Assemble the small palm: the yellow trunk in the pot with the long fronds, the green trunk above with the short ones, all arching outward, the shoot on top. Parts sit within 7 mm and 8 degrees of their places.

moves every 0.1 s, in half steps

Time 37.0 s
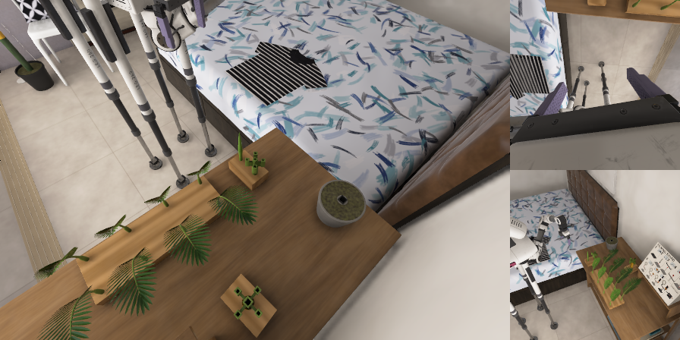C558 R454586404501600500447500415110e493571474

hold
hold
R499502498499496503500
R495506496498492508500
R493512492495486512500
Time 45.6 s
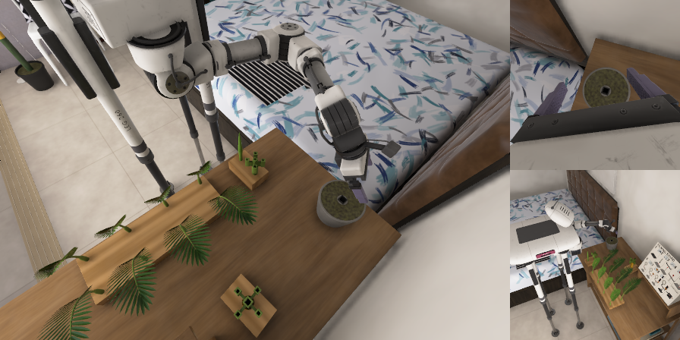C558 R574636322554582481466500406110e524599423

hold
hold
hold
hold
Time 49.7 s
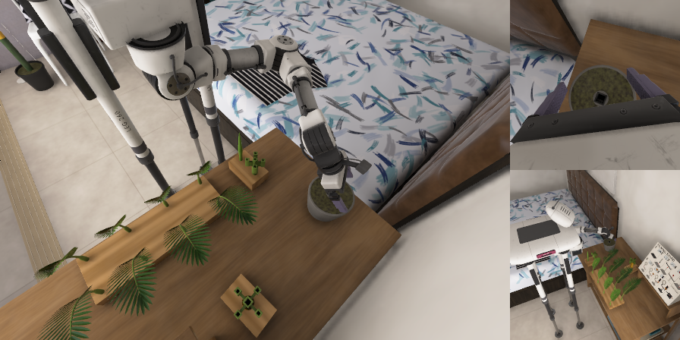C558 R568656323554582480466500406110e521610425

hold
hold
R492498491501506502482
R485496481501514502500
R471492466502524503500
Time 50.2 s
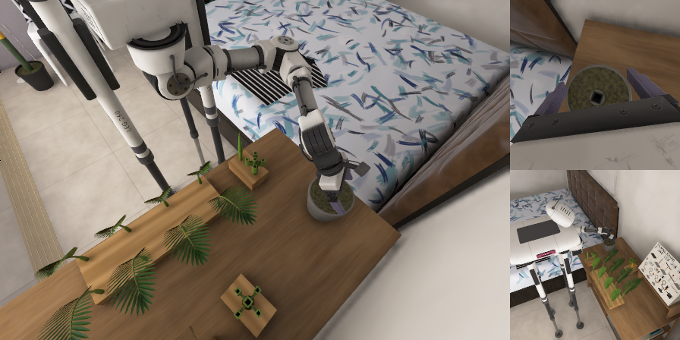C558 R566655321552582478461500408110e521609424

R458492455503534505500e509486488
R451490447504540507500e512484484
R448490445504542507500e513482483
R448488445503540505500e515484478
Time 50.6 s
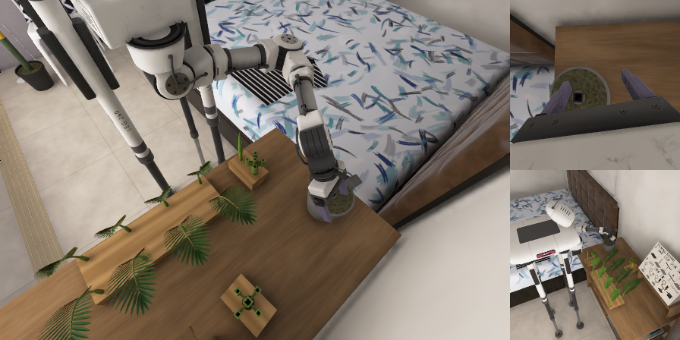C558 R557653311541585467437500422092e523607421

R448488445503540505500
R449488446506542506500
R449490446506542506500
R447490447505542504500e518484462
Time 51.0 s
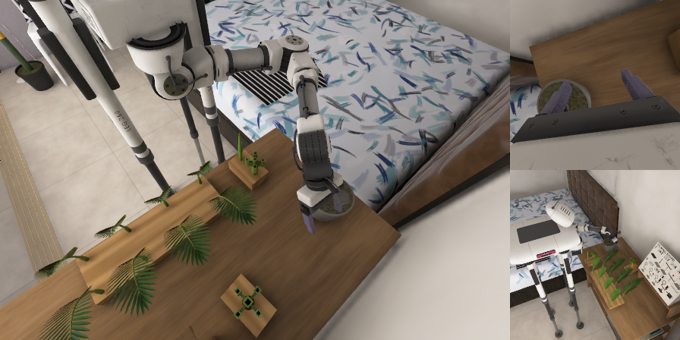C558 R546651300528588461418500443092e527604415

R447490447505540504500
R448488449506540503500
R448488449506542503500
R448488449506542503500
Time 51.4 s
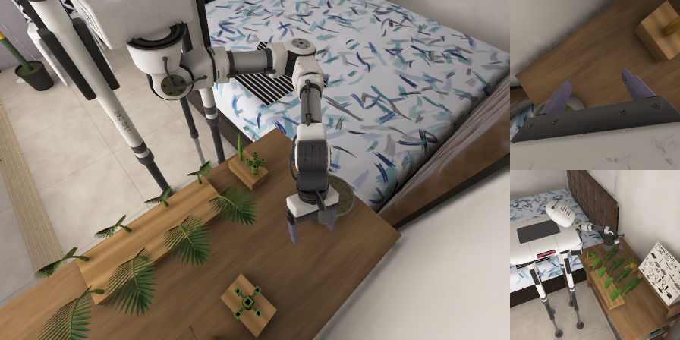C558 R535649290514590459405500469092e530601406

R448490449508542502500e517484442
R448490449507540500500e516482443
R448490449507540500500e514486439
R449488451507540500500e512486436
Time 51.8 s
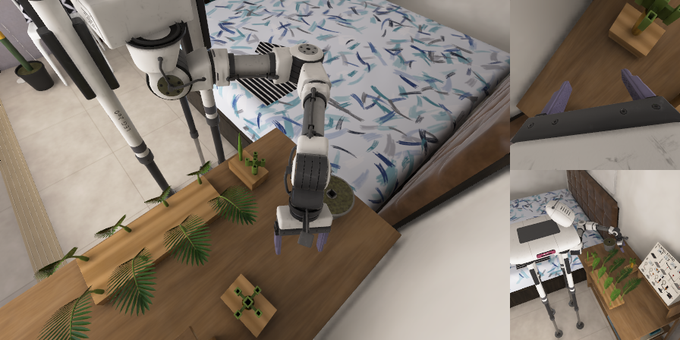C558 R526647281503592461400501493092e533598394

R450490453507542500500
R452490452507542500500
R452490452506542499500
R449490451508540498500
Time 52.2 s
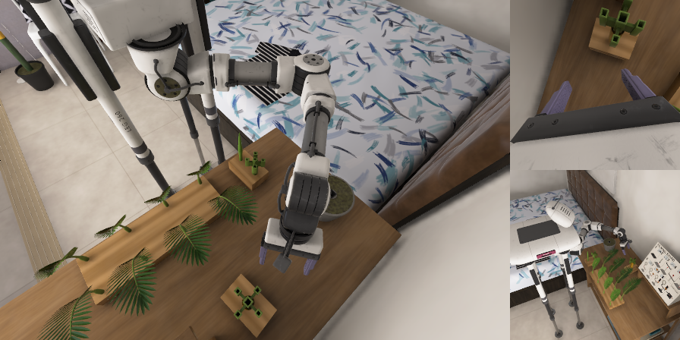C558 R516645271493594467402500522092e535597381

R450488453508540498500e498482425
R450490453508540498500
R451490454507542496500
R451490454506540494500
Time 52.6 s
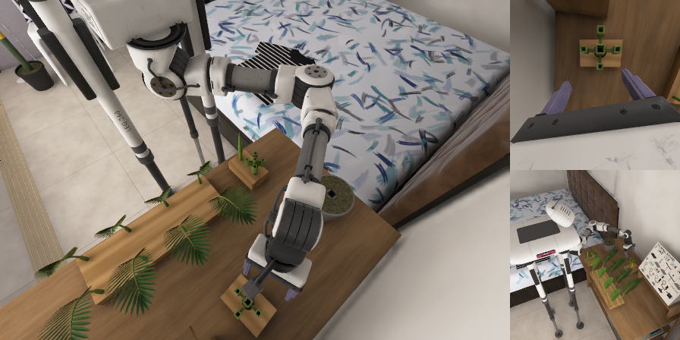C558 R505643261486596476415500552092e534594365

R456490456504538495500
R467492466503528498500
R475494477503520498500e490490462
R487496489e495486482
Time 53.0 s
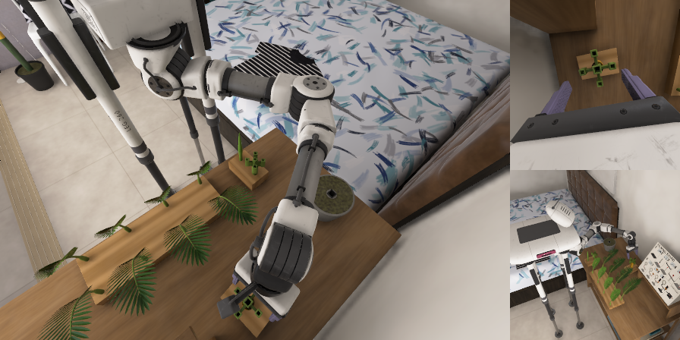C558 R498641254484597482426500567092e532593354

hold
hold
hold
hold
R495518499
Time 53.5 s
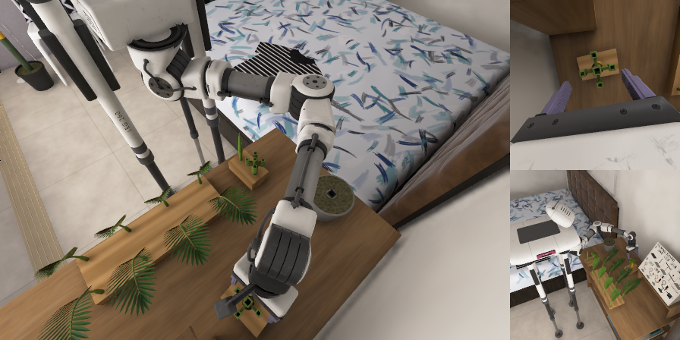C558 R498641254484597482426500567092e531592353

R489536497498502501500
R487550494
R488552491
R490552490
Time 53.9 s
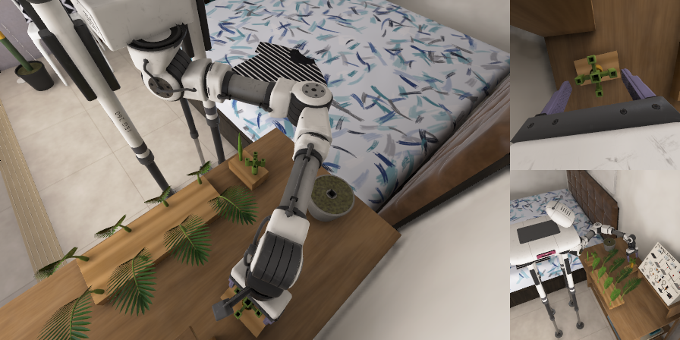C558 R496648254484597481426500568092e531597352

R491546492e496516489
R495528496e498510497
Re499502498
hold
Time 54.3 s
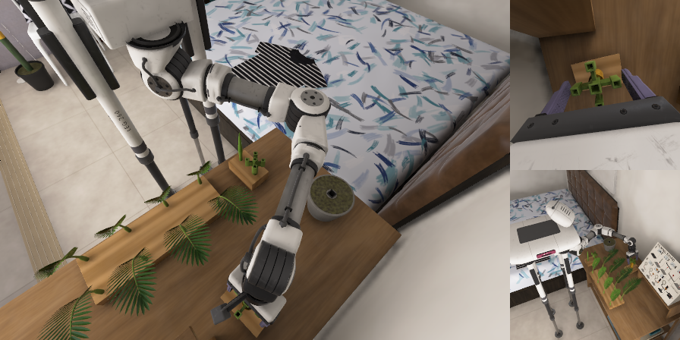C558 R495656252484597481426500568092e530600351

hold
hold
R500500500501500502460
R500500500501500502460
R500500500500500500460
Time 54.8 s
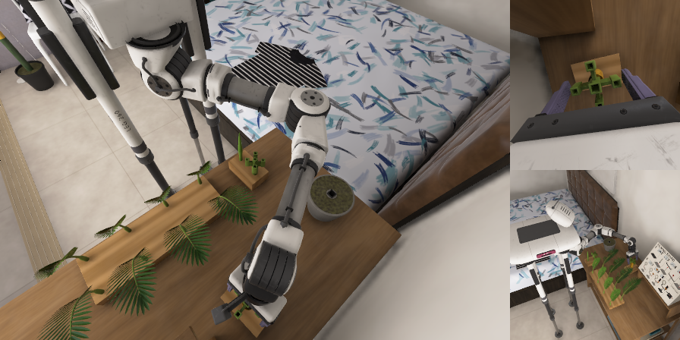C558 R495656252483597482426500568090e530600351

hold
R500500500500500500460
R500500500500500500490
R500490500500500500490
R500474500500500500490
